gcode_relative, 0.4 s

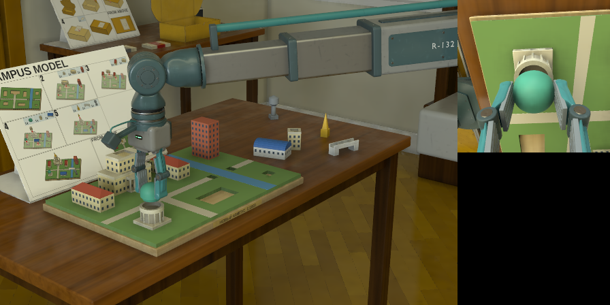R 533 558 98, 0 0 -100, 100 -1 0, 41. Base. Camera -451 1509 646, 60 -73 -33, -77 -64 0

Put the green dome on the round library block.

G91 G1 X0.5 Y0.6 Z-4.7 A0.0 B0.0 C0.0 S31.0
